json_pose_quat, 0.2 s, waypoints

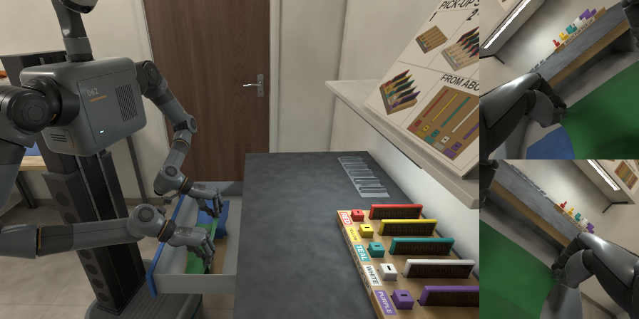R 444 -111 768, 31 9 -95, 91 27 32, 0, tips 16 34 123, 23 47 124, 6 47 124, -13 47 121. L 389 79 767, 30 9 -95, -91 -26 -32, 0, tips 17 -36 123, 24 -50 125, 6 -47 124, -13 -47 121. Base. Camera 753 -622 1379, -31 84 -45, 94 33 -5
{"right": {"position": [0.444, -0.111, 0.768], "rotation": [0.097, 0.591, 0.791, 0.129], "gripper": 0.000, "thumb": [0.016, 0.034, 0.123], "index": [0.023, 0.047, 0.124], "middle": [0.006, 0.047, 0.124], "ring": [-0.013, 0.047, 0.121]}, "left": {"position": [0.389, 0.079, 0.767], "rotation": [0.128, -0.789, 0.593, -0.095], "gripper": 0.000, "thumb": [0.017, -0.036, 0.123], "index": [0.024, -0.050, 0.125], "middle": [0.006, -0.047, 0.124], "ring": [-0.013, -0.047, 0.121]}, "base": [0.000, 0.000, 0.000]}

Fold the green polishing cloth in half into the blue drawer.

{"right": {"position": [0.462, -0.105, 0.748], "rotation": [0.097, 0.591, 0.791, 0.130], "thumb": [0.021, 0.065, 0.109], "index": [0.022, 0.028, 0.114], "middle": [0.006, 0.037, 0.118], "ring": [-0.012, 0.048, 0.121]}, "left": {"position": [0.408, 0.086, 0.747], "rotation": [0.130, -0.789, 0.592, -0.097], "thumb": [0.021, -0.067, 0.109], "index": [0.022, -0.029, 0.115], "middle": [0.006, -0.038, 0.119]}}
